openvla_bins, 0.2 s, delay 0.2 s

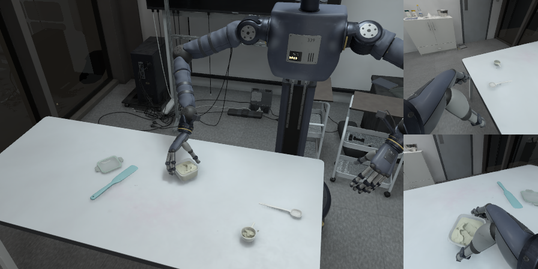R -67 130 1398, 36 93 3, -85 34 -41, 96, tips 15 -12 123, 21 106 124, 4 106 126, -13 106 122, -28 105 102. L 510 129 1134, -50 53 69, 39 -57 72, 96, tips 15 13 123, 21 -105 124, 4 -106 126, -13 -107 122, -28 -103 103. Camera 964, -4 -81 -59

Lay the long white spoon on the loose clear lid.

124 115 124 128 128 128 255 128 128 128 128 128 128 128 128 128 128 128 128 128 128 128 128 128 128 128 128 128 255 128 128 128 128 128 128 128 128 128 128 128 128 128 128 128
